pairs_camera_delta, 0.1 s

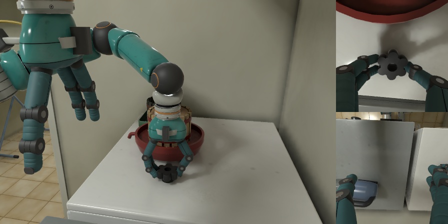R -137 25 346, 0 94 34, 11 -34 93, 126, tips 0 -75 146, 12 74 147, -12 74 147. L -1 147 651, 0 94 34, 99 4 -11, 42, tips 0 29 145, 12 -30 147, -12 -30 147. Base. Camera 394, 0 -94 -34

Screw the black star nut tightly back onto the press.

R: position x=+0 y=+1 z=+0 | L: position x=+0 y=-29 z=-9 rotation rx=+0.0 ry=-1.3 rz=-0.8 grip=-15 thumb thumb_x=+0 thumb_y=-35 thumb_z=-16 index index_x=+0 index_y=+31 index_z=-10 middle middle_x=+0 middle_y=+29 middle_z=-10
